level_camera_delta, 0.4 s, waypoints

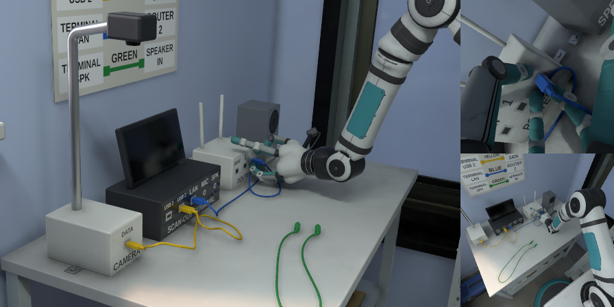R 96 473 1448, -74 21 64, -5 93 -36, 26, tips 0 -21 146, 108 -35 133, 10 18 146, -13 16 146, -110 -35 132. Camera 1376, 2 30 95, 100 -5 0

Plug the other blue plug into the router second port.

R503503502497500493505t500498500i503499498m506501500r500502500l497499497
